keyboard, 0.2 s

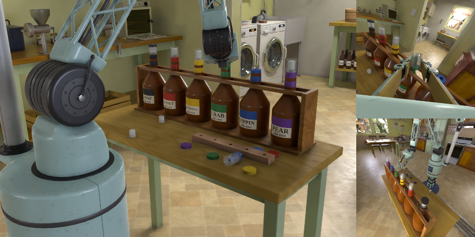R 180 257 1512, 18 33 93, 98 -15 -14, 36. Camera 586, -1 32 95, 100 3 0

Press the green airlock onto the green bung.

> d3 r18 w28 i8 q1 j2 x36
